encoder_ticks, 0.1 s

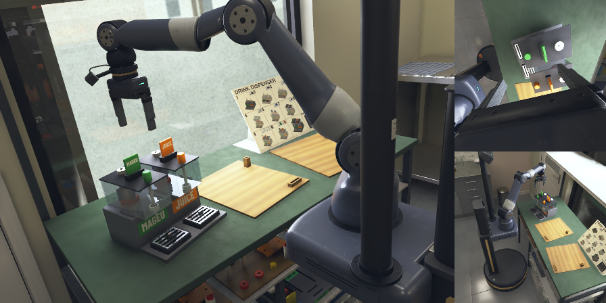R joints -32 43 42 0 95 109, 538 299 364, -1 0 -100, 97 23 -1, 110. Torso joints 586. Base. Camera -357 668 620, 75 -55 -37, -62 -77 -13
1686,2536,2526,2052,3132,3284,110,586,0,0,2048

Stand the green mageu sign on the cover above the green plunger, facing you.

done
